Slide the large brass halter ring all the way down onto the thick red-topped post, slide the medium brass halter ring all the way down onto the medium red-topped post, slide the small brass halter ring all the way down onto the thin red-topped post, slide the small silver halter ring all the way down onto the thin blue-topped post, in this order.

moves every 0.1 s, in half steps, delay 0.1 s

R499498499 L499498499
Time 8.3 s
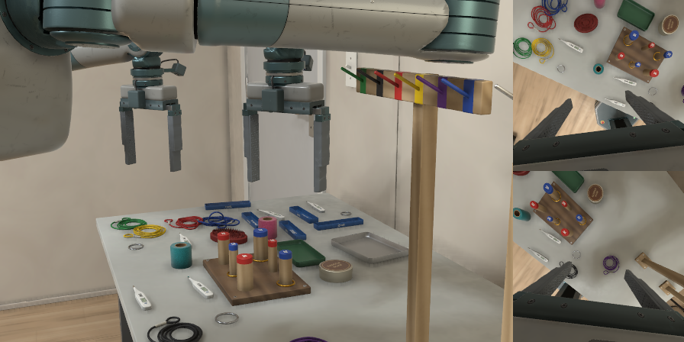C512 R511564522500600500581500441128e560496452 L441570592500600500581500441128e359511615

B500502498
B501507492
B502513483
B504520474
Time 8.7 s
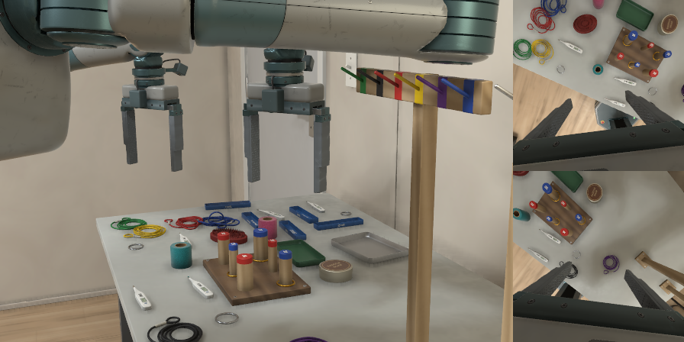C512 R511564521500600500580500440128e559496452 L442570592500600500580500440128e360511616

B505527467
B507533459
B508538452
B509543445
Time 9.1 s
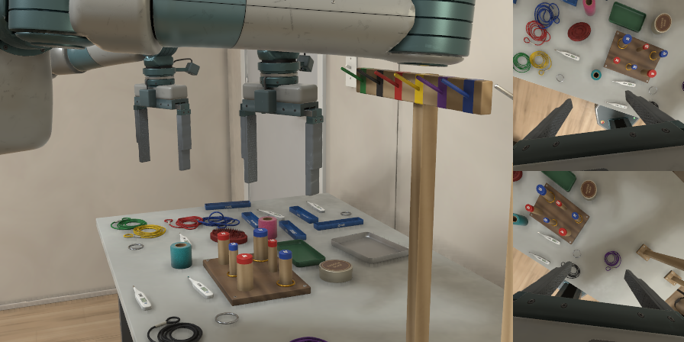C512 R508564517500600500571500430128e546496441 L448570597500600500571500430128e371511632

B510548439
B512552433
B513555429
B513558425
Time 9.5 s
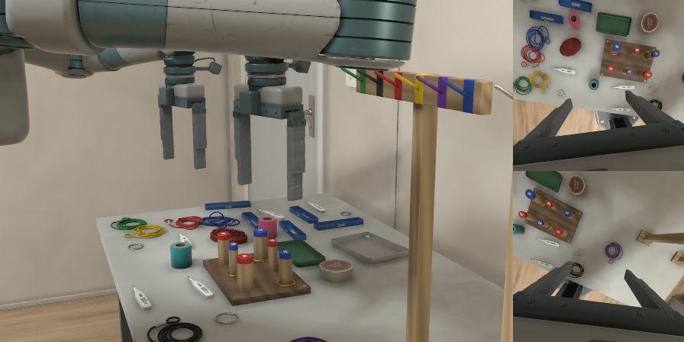C512 R502564511500600500555500417128e525496429 L460570601500600500556500417128e392511651

B514561422
B515563420
B515563419
B515563418
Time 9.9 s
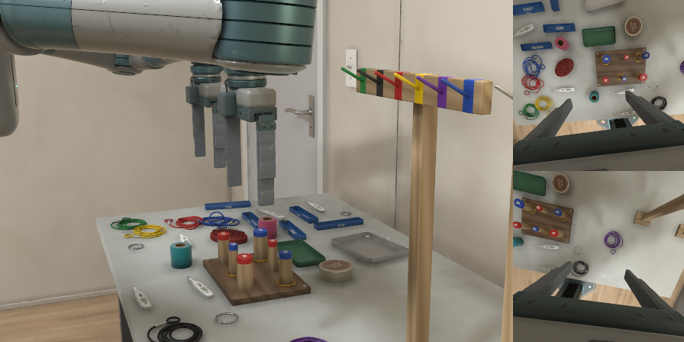C512 R494564506500600500534500406128e496496421 L475570604500600500534500406128e421511668

B515563419
B514562421
B514560423
B513558426
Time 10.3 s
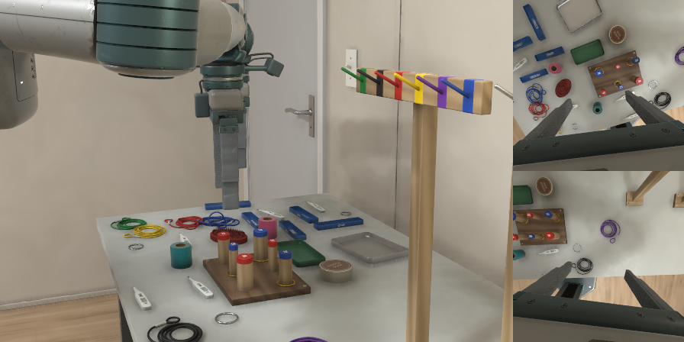C512 R486564503500600500513500401128e473496419 L488570603500600500513500401128e445511676

B512555430
B511551435
B510546441
B509541447
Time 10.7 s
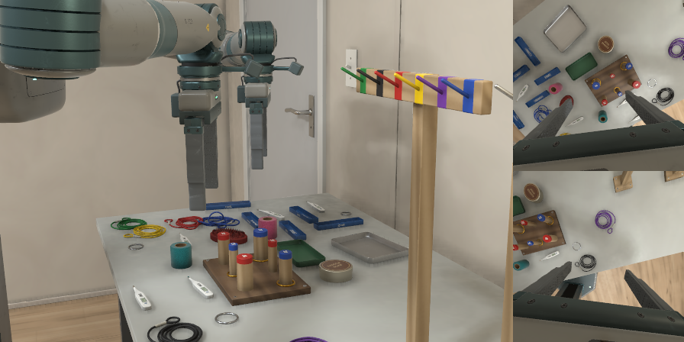C512 R477564502500600500492500400128e447496423 L500570599500600500492500400128e474511680

B508536454
B506531461
B504524469
B503518477
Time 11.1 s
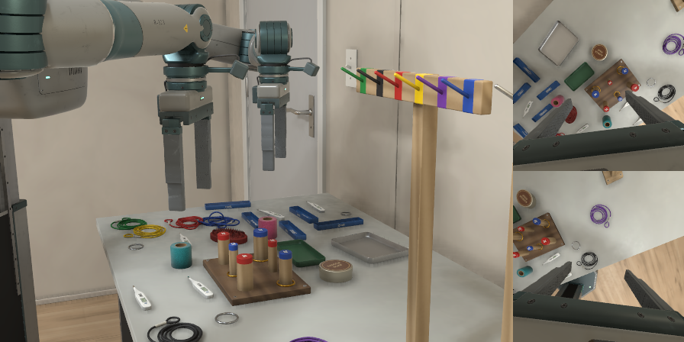C512 R472564503500600500478500403128e427496430 L508570595500600500478500402128e497511679

B502511485
B501505493
hold
hold
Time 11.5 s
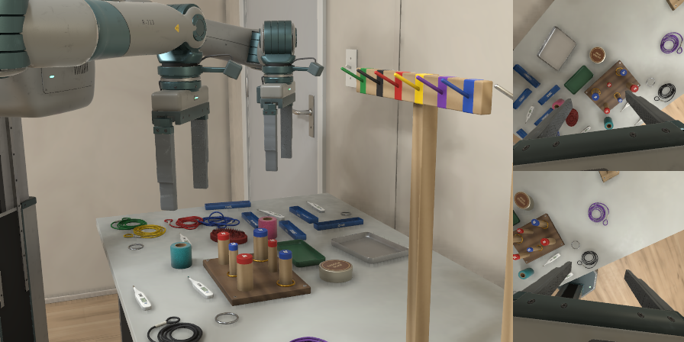C512 R471564502500600500475500403128e424496431 L510570594500600500475500403128e501511678

hold
hold
hold
L495506504500500500460
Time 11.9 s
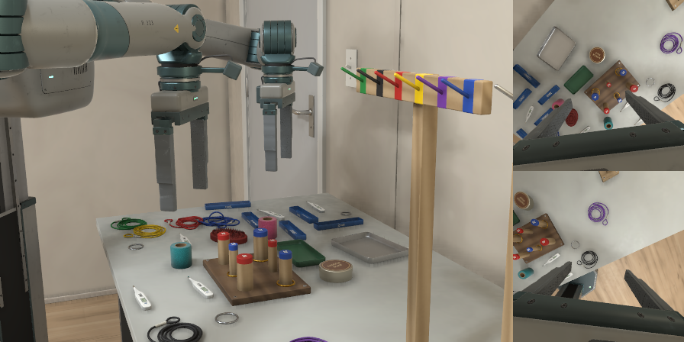C512 R470564502500600500475500403128e424496431 L510570594500600500475500403128e501511678

L491518505500500500460
L484538510500500500460
L480560516500500500474
L471584521
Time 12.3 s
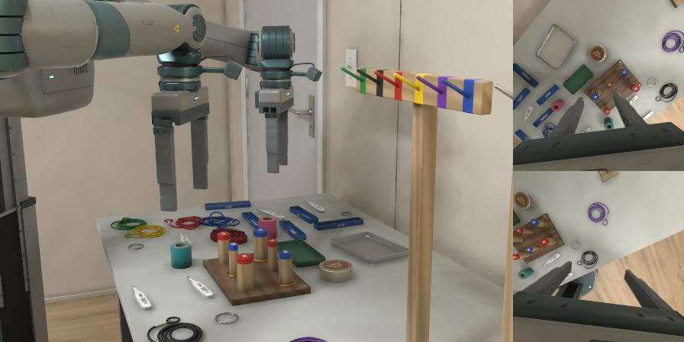C512 R471564502500600500475500403128e424496431 L508575595500600500475500403062e500514679

L467600527
L462610529
L462612529
L465604526
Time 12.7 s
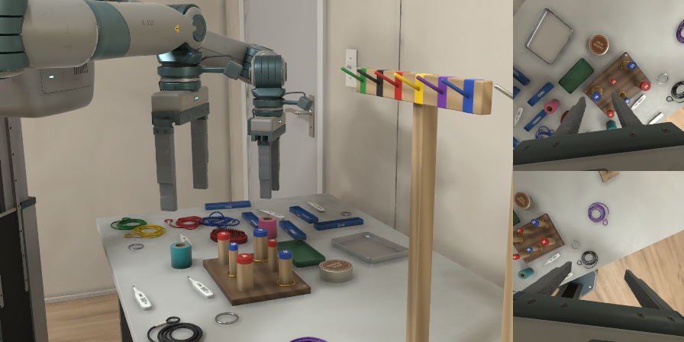C512 R471564502500600500475500403128e424496431 L503593599499600500475500403062e495524684

L470590522
L476566517e480528514
L483546512e488516509
L489524506
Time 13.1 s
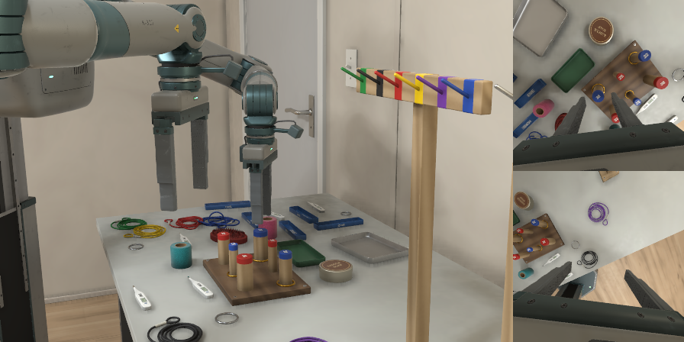C512 R471564502500600500475500403128e424496431 L499604602500600500475500403062e491529686

hold
L496502501
hold
hold
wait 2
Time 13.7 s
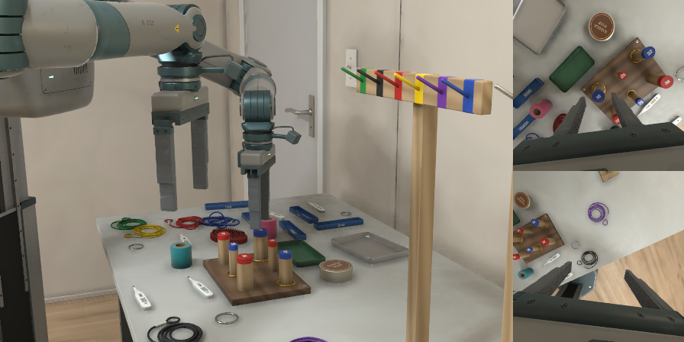C512 R471564502500600500475500403128e424496431 L498607603500600500475500403062e490530687

L498496501
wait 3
L498508501
L500520500
L500538500
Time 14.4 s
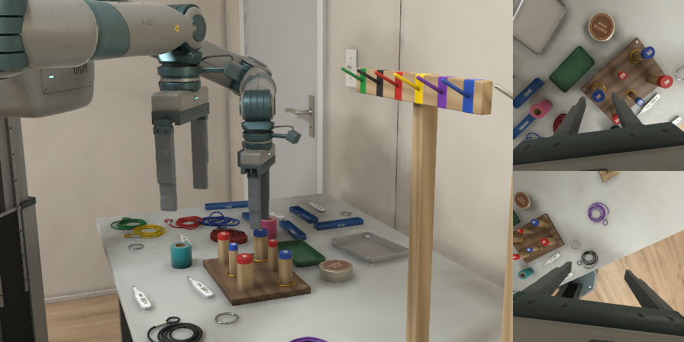C512 R471564502500600500475500403128e424496431 L498607603500600500475500403062e490530687

L500552500
L498572501
L498582501
L498578501
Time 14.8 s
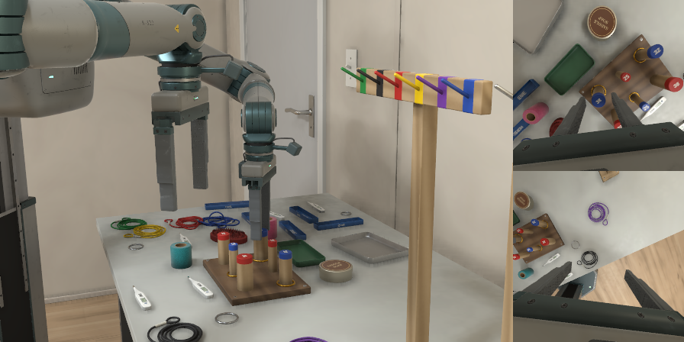C512 R471564502500600500475500403128e424496431 L498615603499600500475500403062e489534686

L498564501
L498546501
L498530501
L498516501
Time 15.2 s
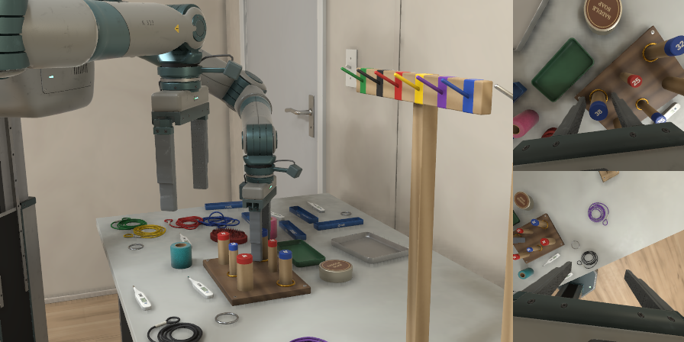C512 R471564502500600500475500403128e424496431 L498627603499600500475500403062e486540684

L498508501
hold
hold
L498502501
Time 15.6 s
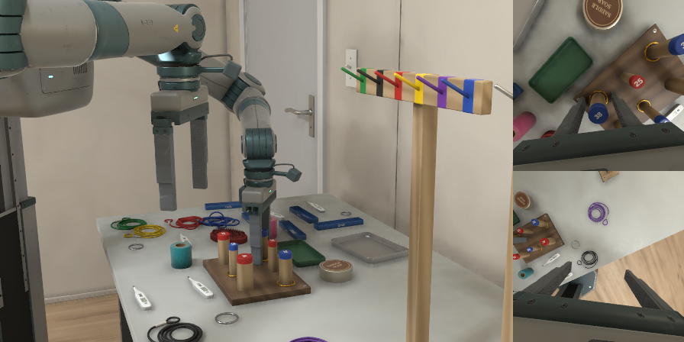C512 R470564502500600500475500403128e424496431 L498628603500600500475500403062e486540684

L498498501500500500477
hold
hold
hold
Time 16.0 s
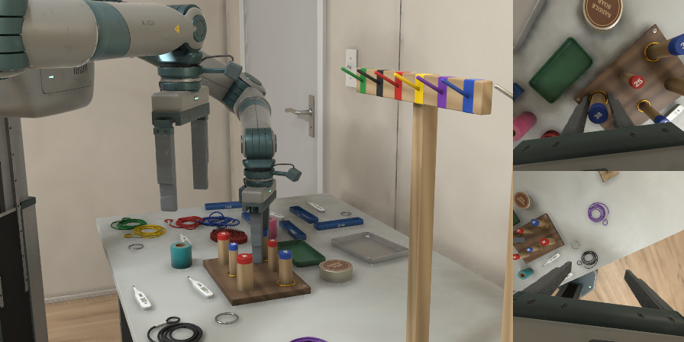C512 R471564502500600500475500403128e424496431 L498628602500600500475500403045e486540684

hold
L498498501498500501493
L498498501500500500504
hold
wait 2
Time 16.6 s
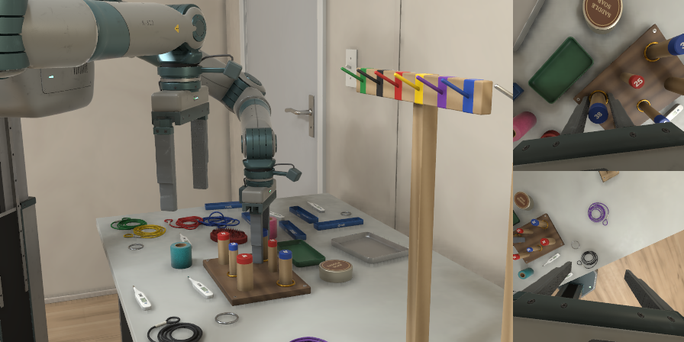C512 R471564502500600500475500403128e424496431 L498628602500600500475500403045e486540684

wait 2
L499488503
L499476503
L499452503e513474506
L498428501e518464508
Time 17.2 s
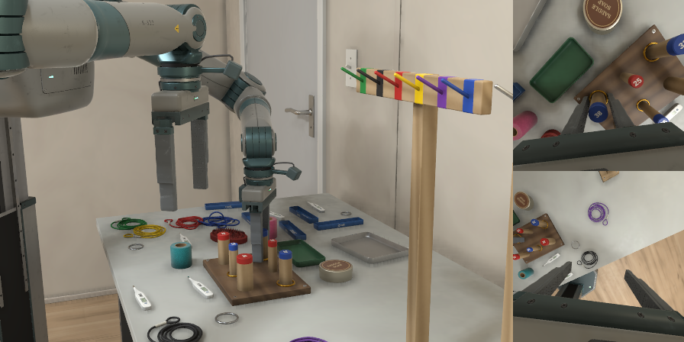C512 R471564502500600500475500403128e424496431 L498626603500600500475500403045e487539685

L498408501e521454511
L497396499
L497400491
L494414477
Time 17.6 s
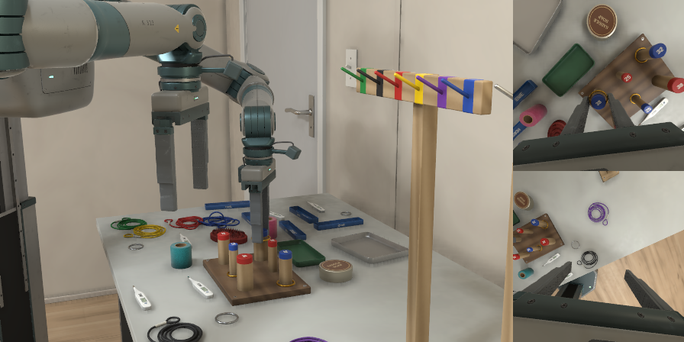C512 R471564502500600500475500403128e424496431 L498611603500600500475500403045e490531686

L490442448
L485470423
L479490397
L478500380e531522382
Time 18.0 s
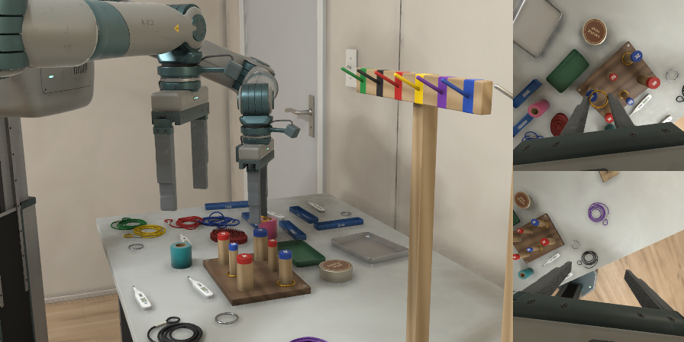C512 R470564502500600500475500403128e424496431 L497602596500600500475500403045e493530680

L476508370
L476514370497500499500
L478520382
L480522399
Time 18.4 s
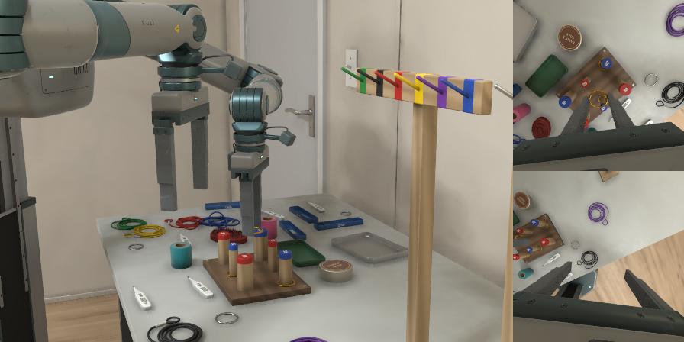C512 R471564502500600500475500403128e424496431 L493604573500600501475500403045e498536655

L485520424
L488514449
L492508473
hold
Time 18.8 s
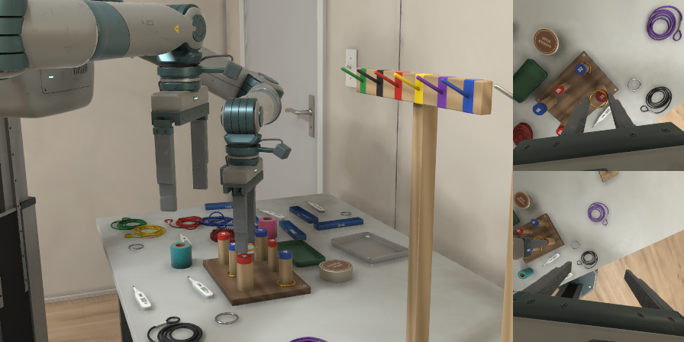C512 R470564502500600500475500403128e424496431 L491607561500600500475500403045e497538646

hold
hold
hold
L499506504
L499514504
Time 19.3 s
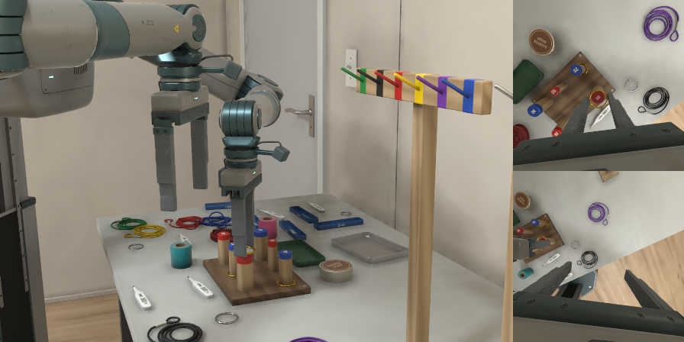C512 R470564502500600500475500403128e424496431 L491608560500600500475500403045e497539645

L499524504
L499530504
L499544503e492514496
L499558503
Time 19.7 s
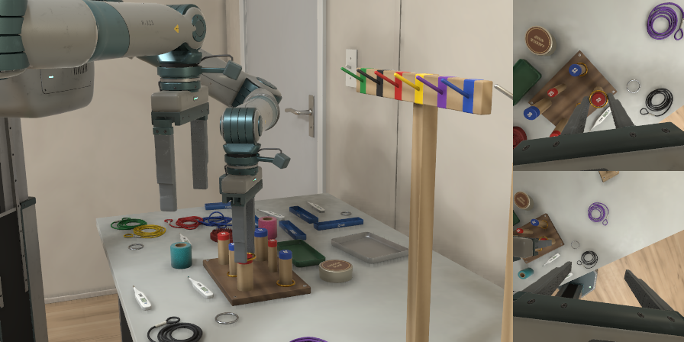C512 R470564502500600500475500403128e424496431 L491612560500600500475500403045e496540645

L499570503
L499574503
L498562501
L498544501
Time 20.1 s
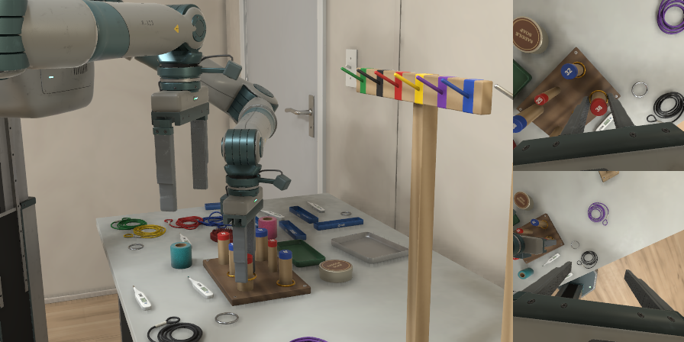C512 R470564502500600500475500403128e424496431 L491623560500600500475500403045e494544645

L498524501
L499510503
hold
hold
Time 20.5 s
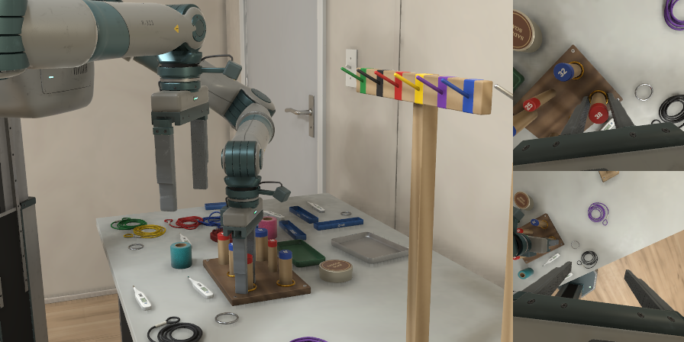C512 R470564502500600500475500403128e424496431 L491628560500600500475500403045e492547644

hold
L499498503500500500514
hold
hold
hold
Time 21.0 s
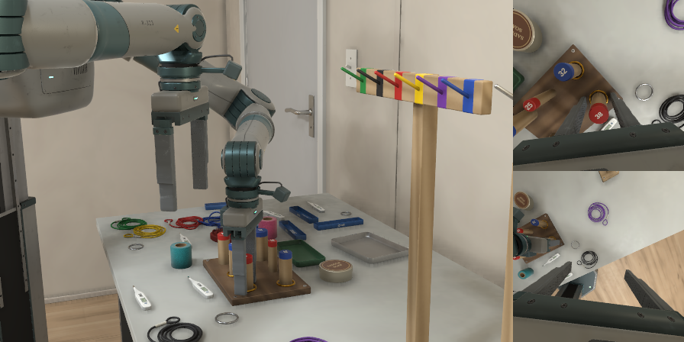C512 R470564502500600500475500403128e424496431 L491628560500600500475500403059e492547645

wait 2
L498488501
L498476501
L499450503
L499428503
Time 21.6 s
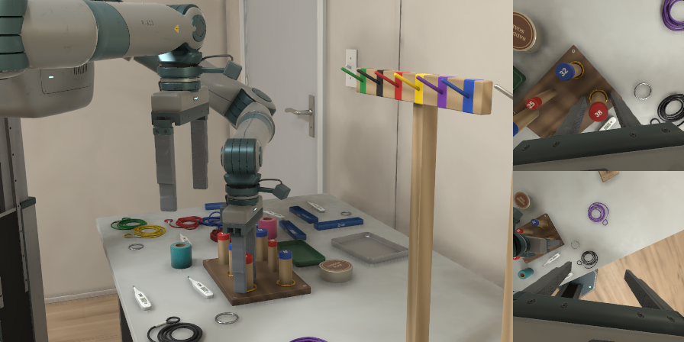C512 R470564502500600500475500403128e424496431 L491624560500600500475500403059e493546645

L499406503e528454500
L499398503500500500497
L510400505
L523414511
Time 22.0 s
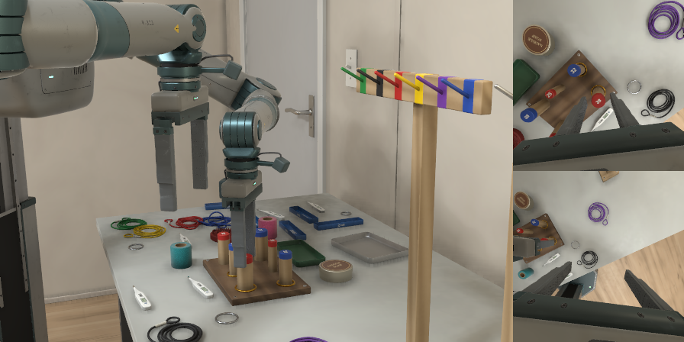C512 R470564502500600500475500403128e424496431 L491609560500600499475499403056e497539645

L549440516
L574466522
L591488527
L591504527
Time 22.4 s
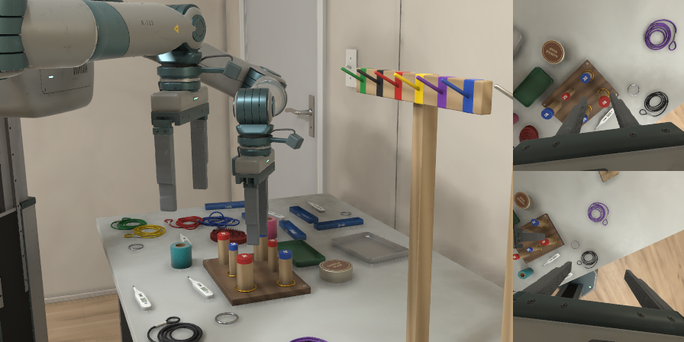C512 R470564502500600500475500403128e424496431 L500602562500600500475500403056e499534647

L572530523
L547558517
L522586509e485532493
L510602505e481540488
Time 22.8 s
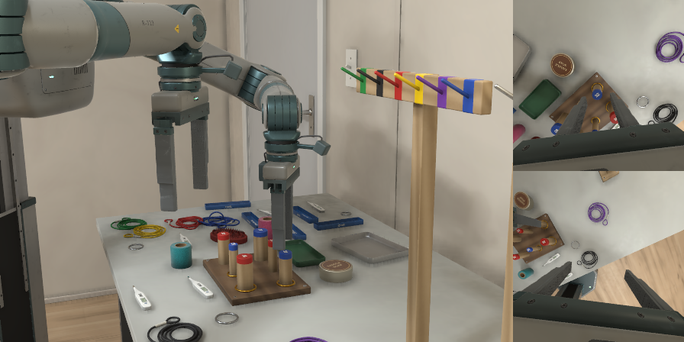C512 R471564502500600500475500403128e424496431 L511608565499600500475500403056e500533650

L503600503
L499588503
L499562503
L498542501
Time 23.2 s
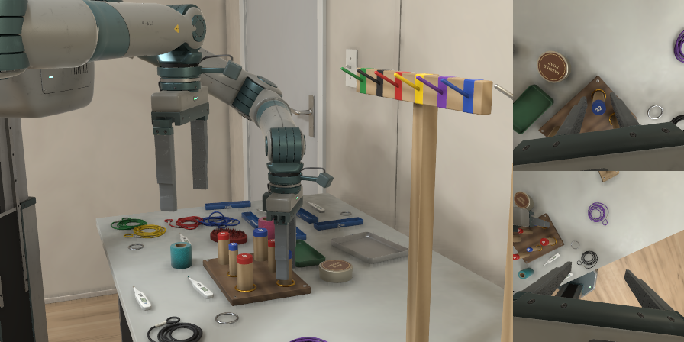C512 R470564502500600500475500403128e424496431 L512625565500600500475500403056e496541648

hold
L498510501
hold
hold
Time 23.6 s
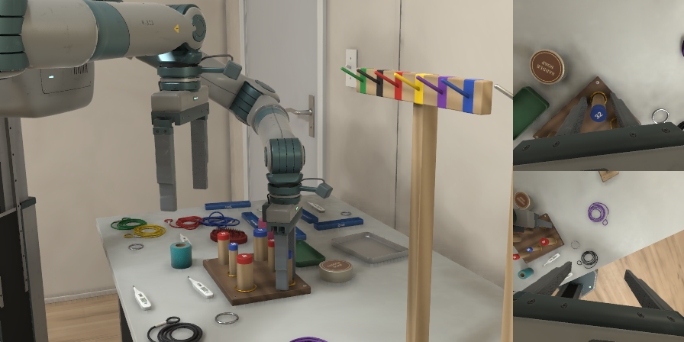C512 R470564502500600500475500403128e424496431 L512628565500600500475500403056e495542647

L499498503
hold
L499498503500500500477
hold
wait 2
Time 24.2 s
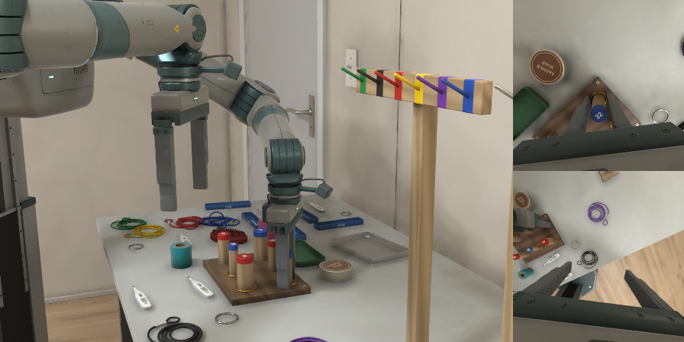C512 R470564502500600500475500403128e424496431 L512628565500600500475500403039e495542647

hold
L498498501500500500493
L498498501500500500504
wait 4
L497486503
L497472503
L497448503
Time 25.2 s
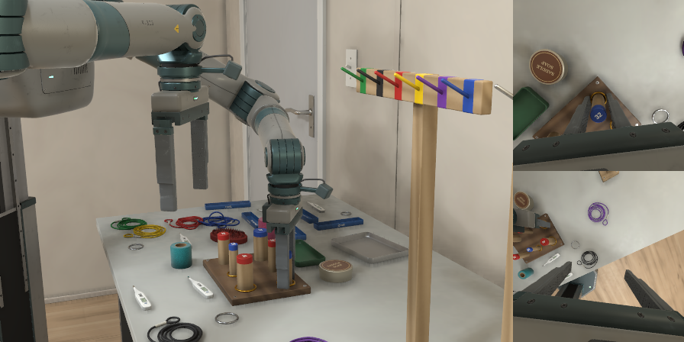C512 R470564502500600500475500403128e424496431 L512627565500600500475500403039e495542647

L497424503
L497404503
L497394503e526448507
L487400511
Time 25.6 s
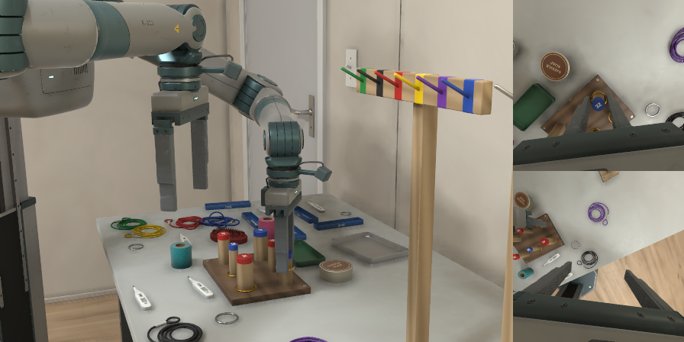C512 R470564502500600500475500403128e424496431 L512615565500600499475499403039e498536650

L475416524
L452446543
L433472563
L414494580
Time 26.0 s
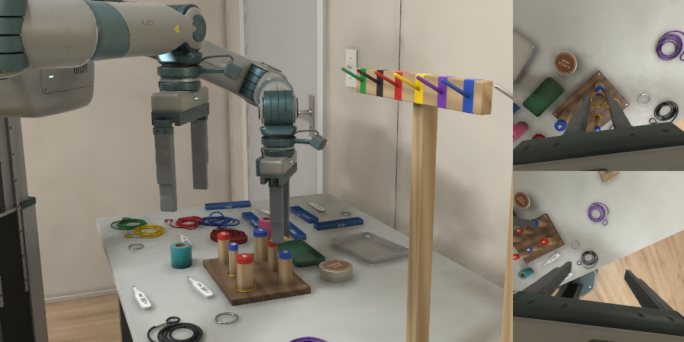C512 R470564502500600500475500403128e424496431 L507602570501600500475500403039e499532656

L403504591
L396510595e470514588
L396516593
L406522586
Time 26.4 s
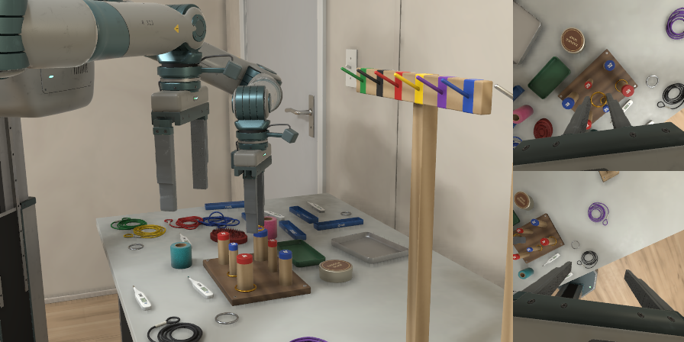C512 R470564502500600500475500403128e424496431 L494603582501600499475500403039e496534667

L417526575
L438522557
L457516539
L474508522
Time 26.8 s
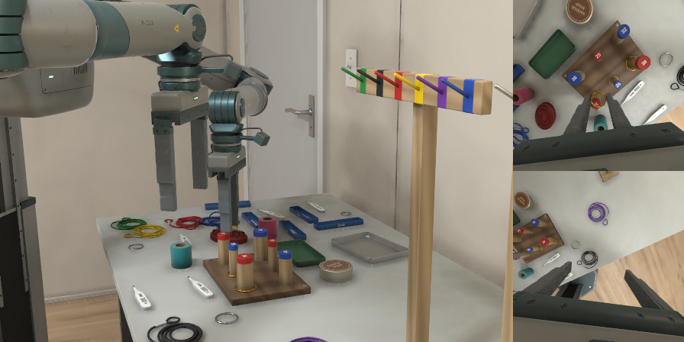C512 R470564502500600500475500403128e424496431 L481606594500600499475499403039e490537679

hold
hold
hold
L498506501
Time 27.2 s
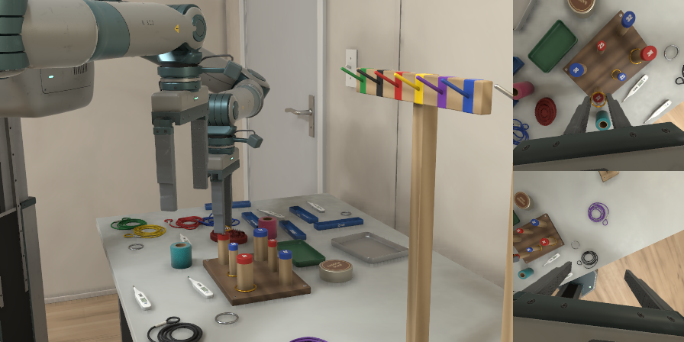C512 R471564502500600500475500403128e424496431 L478608597500600500475500403039e489538681

L498514501
L498524501
L498532501
L498546501
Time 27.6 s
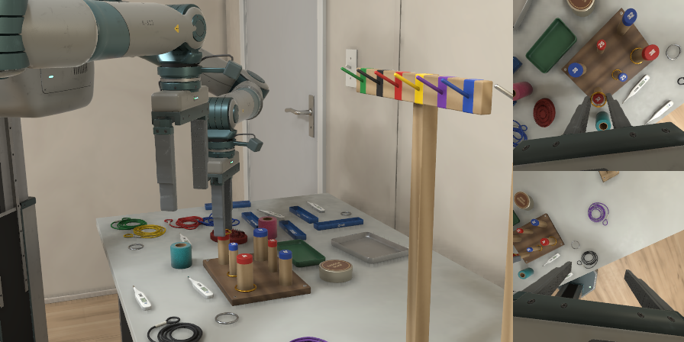C512 R471564502500600500475500403128e424496431 L478610597500600500475500403039e488539681

L498560501
L498570501e486526497
L499574503e485526495
L499560503
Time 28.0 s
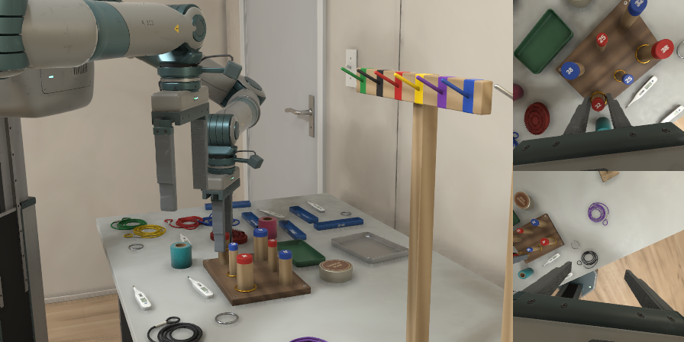C512 R470564502500600500475500403128e424496431 L477620597500600500475500403039e486542681

L499544503
hold
L498510501
L498502501
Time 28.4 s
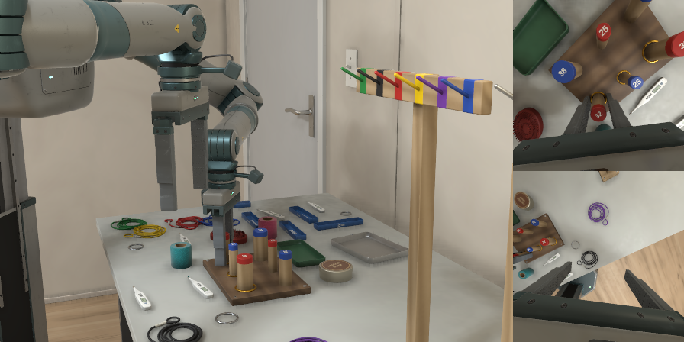C512 R471564502500600500475500403128e424496431 L478627597500600500475500403039e484545681

hold
hold
L498498501500500500514
hold
hold
